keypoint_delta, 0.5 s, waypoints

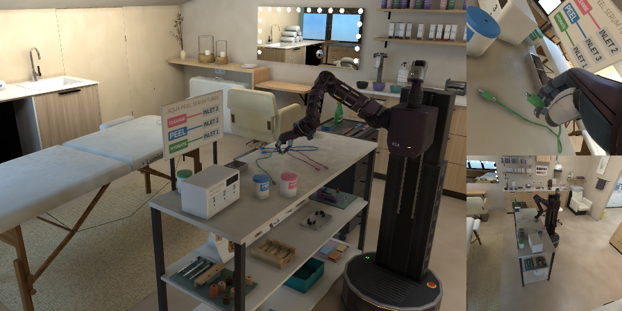R 235 706 1918, -20 97 17, -98 -19 -5, 8, tips 13 31 103, 20 52 105, 5 50 104, -8 36 47, -18 35 43. Base. Camera 1713, 0 35 94, 100 0 0

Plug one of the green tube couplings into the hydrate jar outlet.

R510450523399449550422445533t502515494i498490496m500494497r500499500l500500500 B500500500
